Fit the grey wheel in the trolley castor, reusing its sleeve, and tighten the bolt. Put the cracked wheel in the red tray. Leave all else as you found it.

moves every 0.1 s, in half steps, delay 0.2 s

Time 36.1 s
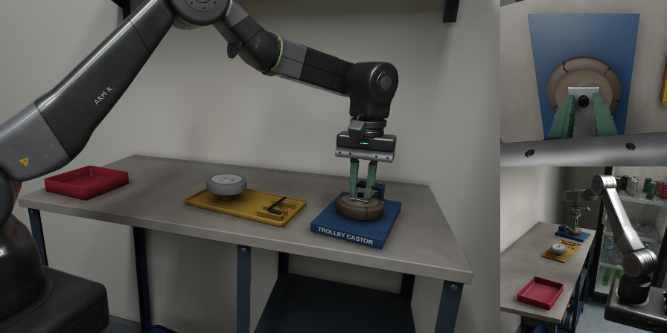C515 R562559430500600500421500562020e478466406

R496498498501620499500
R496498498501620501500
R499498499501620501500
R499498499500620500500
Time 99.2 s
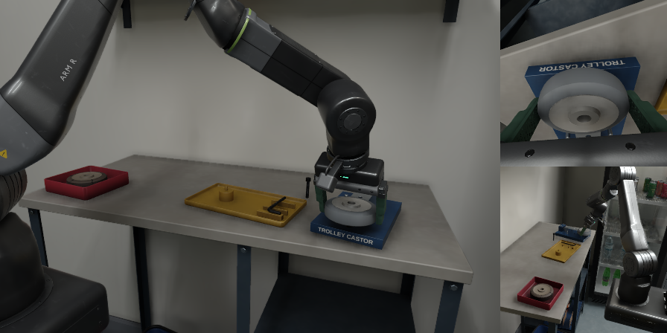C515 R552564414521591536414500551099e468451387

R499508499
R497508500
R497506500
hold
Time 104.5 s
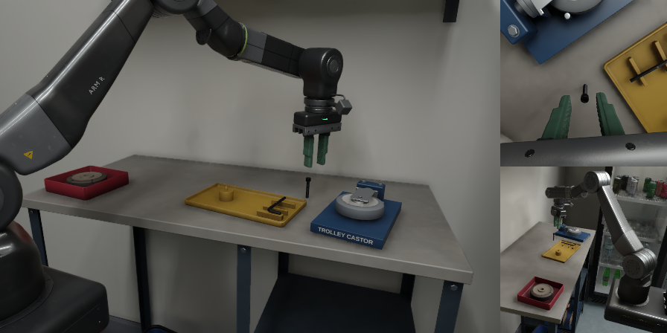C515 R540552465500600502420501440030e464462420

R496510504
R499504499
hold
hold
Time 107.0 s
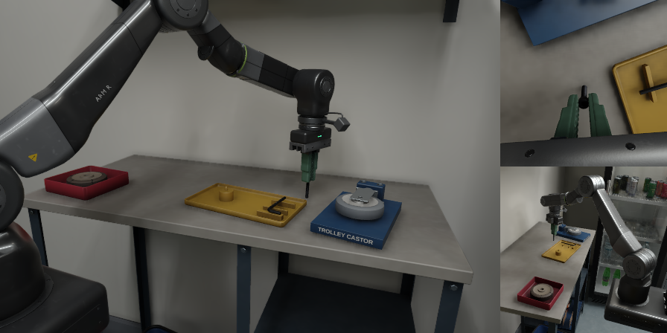C515 R540563466500600500430500429011e466466423

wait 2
R499490499
R499478499
R497460500
R497446500
R500434494500496500500
R505432487500492500500
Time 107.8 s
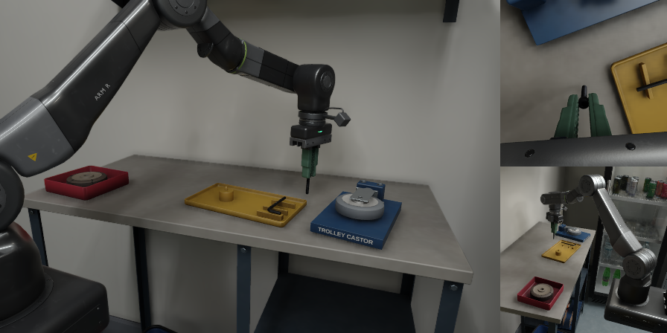C515 R540557466500600500430500429011e465464422

R513442473500480500500
R521458458500468500500
R533476441500454500500
R540486429500444500500
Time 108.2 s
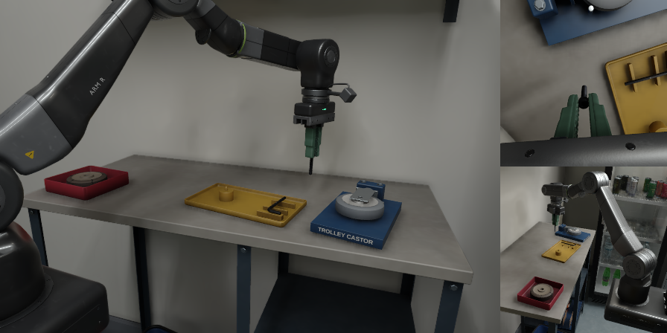C515 R542545463500600500438500421011e464460418

R544492422500440497500
R544492419500438497500
R543494420500438500500
R541496425500440500500
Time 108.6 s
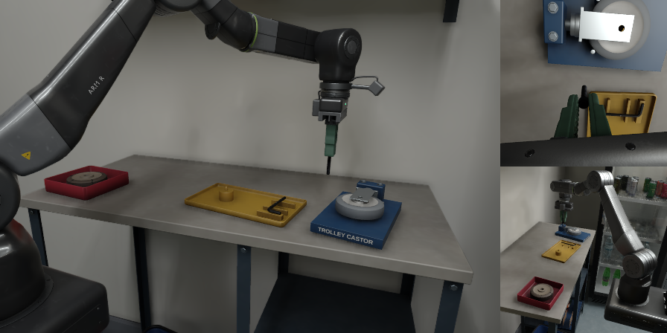C515 R551542447500600500475500403011e469460410

R535500439499450499500
R524502452499462499500
R513504471500476500500
R507504485500488500500
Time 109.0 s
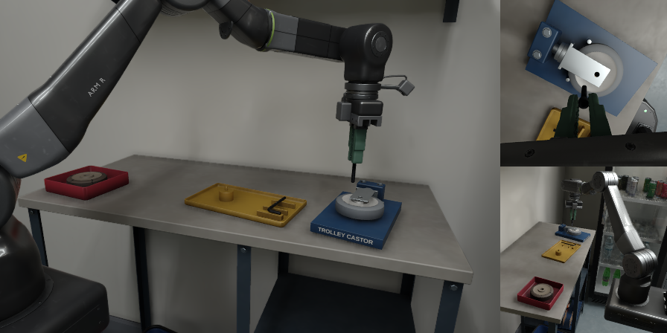C515 R560542433500600500515500401011e474461405

hold
R499500499
R496498498
hold
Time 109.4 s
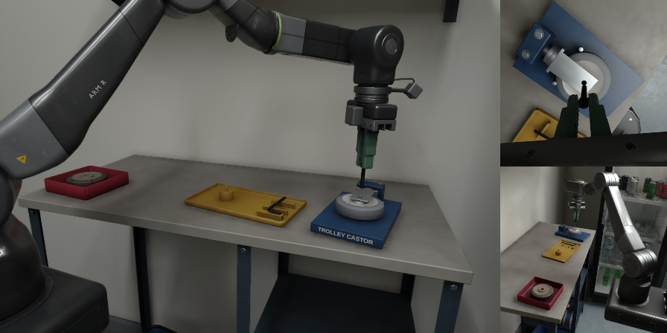C515 R562543430500600500523500403011e475462404

R497498500
R497504500
R496510498503500500500
R496516498
R497516497503500500500
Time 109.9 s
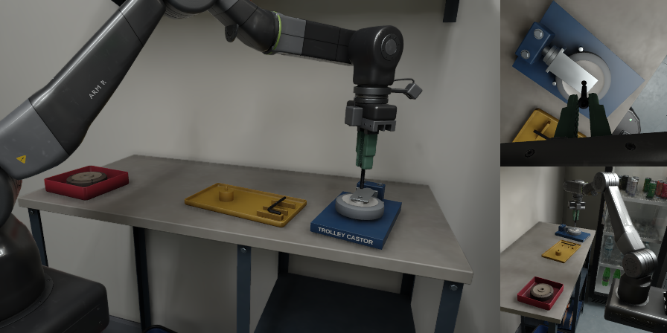C515 R562544430500600500523500403011e475462404

R499514499
R499508499501500499500
hold
hold
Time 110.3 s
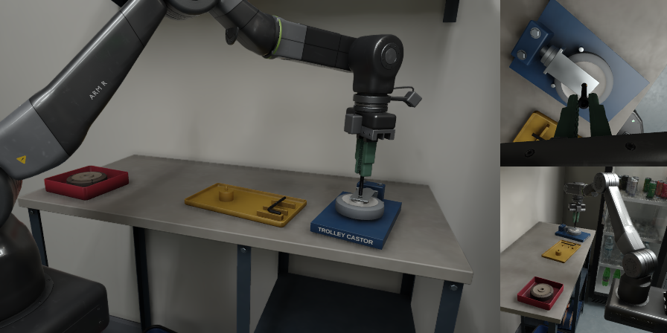C515 R562547430500600502523502403011e476463404

hold
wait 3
R497502500
R497506500
R497508497
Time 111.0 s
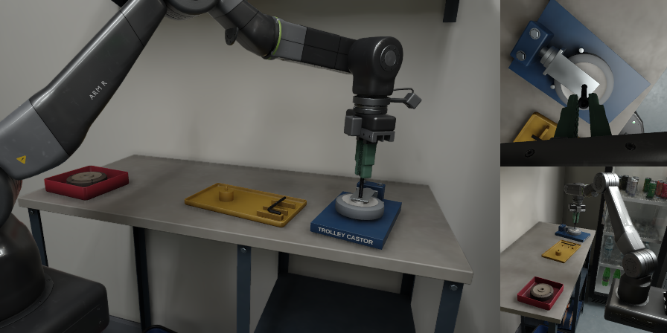C515 R562548430500600502523502403011e476462404

R497508497
R499508499
R497508500
R497508500
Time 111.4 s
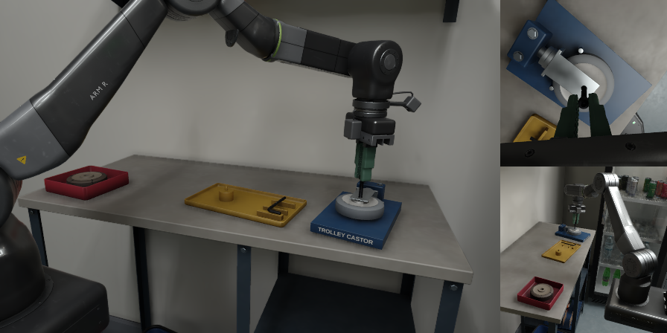C515 R561550430500600502523502403011e476463404

R497508500
R497508500
R496508498
R497508497
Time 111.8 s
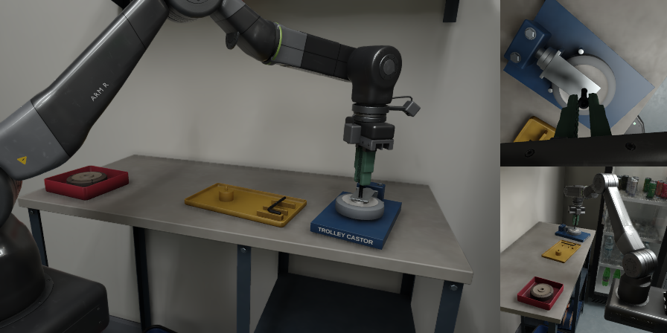C515 R562552430500600502523502403011e476464405

R499508499497500500500
R499510499
R497510500
R497508500
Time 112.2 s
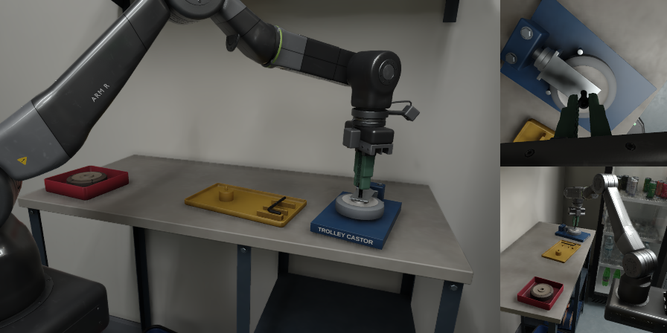C515 R561554430500600501523501403011e477465405

R497506500
R497508500
R496508498
R497506497499500499500
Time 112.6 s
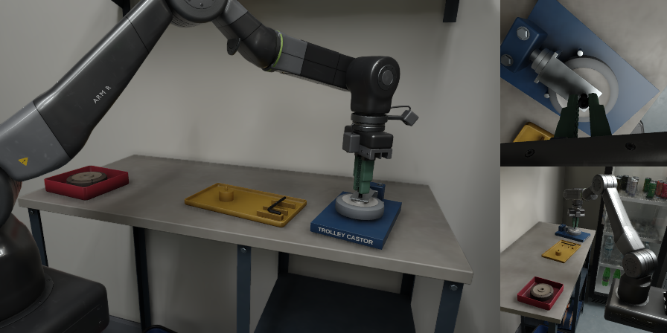C515 R562557430500600501523501403011e478465405

hold
hold
R497500500500548500500
R497500500501598501500
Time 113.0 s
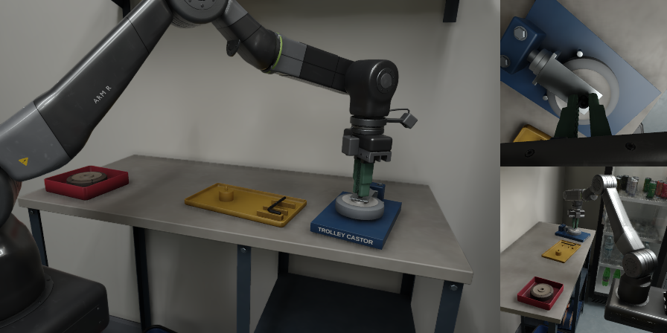C515 R562558430501600500523500403011e478465406

R497500500501620501500
R497500500500622500500
R497500500500622500500
R497500500500620500500
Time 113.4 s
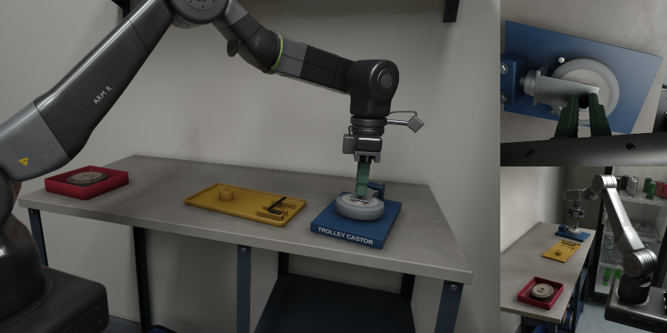C515 R562558430500600500456500410011e478466406

R497500500501620501500
R497500500501620501500
R497500500500620500500
R497500500500620500500
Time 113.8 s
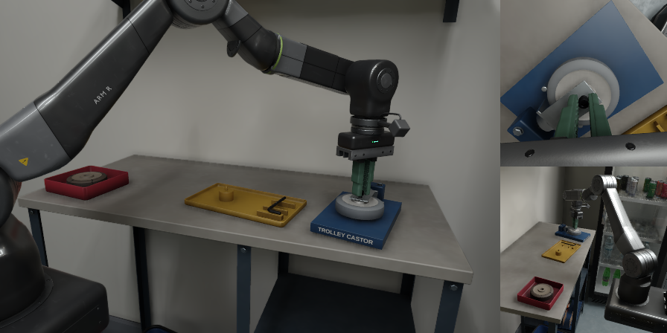C515 R561558430500600500403500478011e478466406

R497500500501620499500
R497500500501620499500
R497500500500620500500
R497500500501620501500
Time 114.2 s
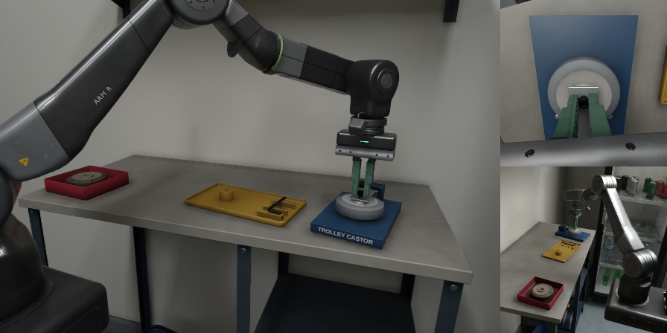C515 R561558430500600500421500562011e478466406

R497500500503620500500
R497498500501620499500
R499498499500620500500
R499498499500620500500
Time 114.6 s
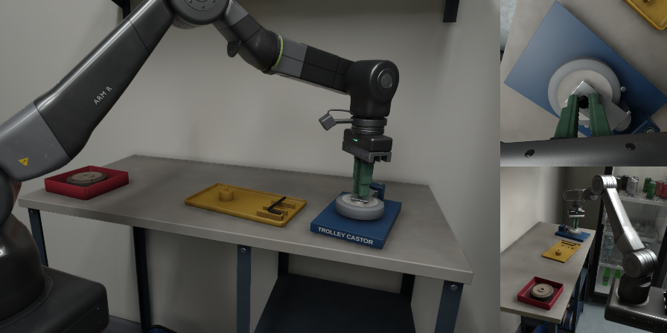C515 R561558430500600500499500600011e478466406

R499498499500620500500
R497498500501620499500
R497498500501622499500
R497498500500620500500
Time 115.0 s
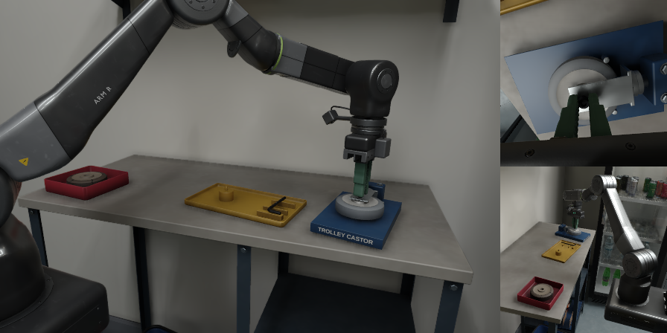C515 R561558430500600500577500564011e478466406

R499498499500620500500
R499498499501620499500
R497498500501620499500
R497498500500612500510
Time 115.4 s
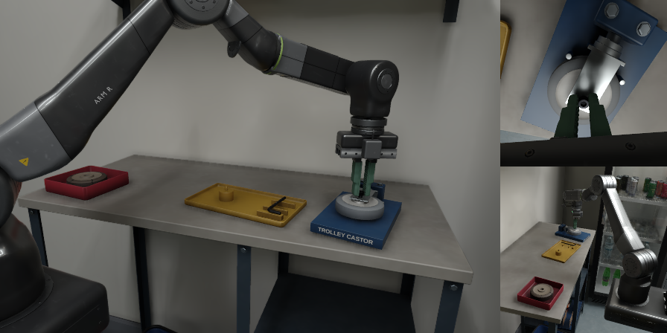C515 R561558430500600500598500479011e478466406

R497498500500572500500
R497498500500530500500
hold
hold
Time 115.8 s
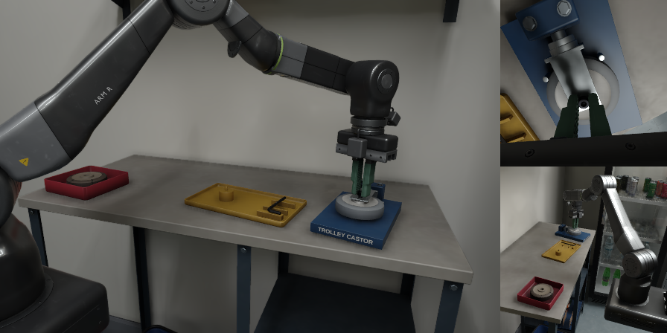C515 R561558430500600500565500424021e478466406

R497498497
hold
hold
hold
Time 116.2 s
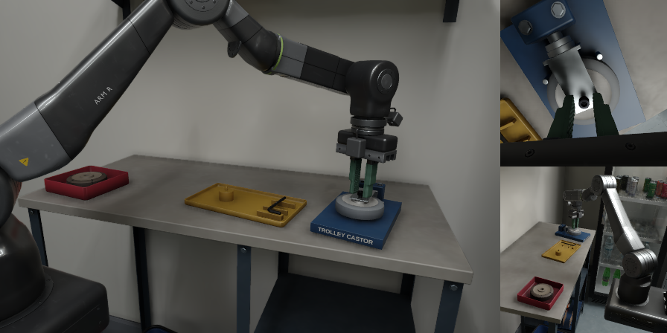C515 R561558430500600500564500423021e478466406

hold
hold
hold
R496496498
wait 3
R500498500501450499500
R500498500500402500500
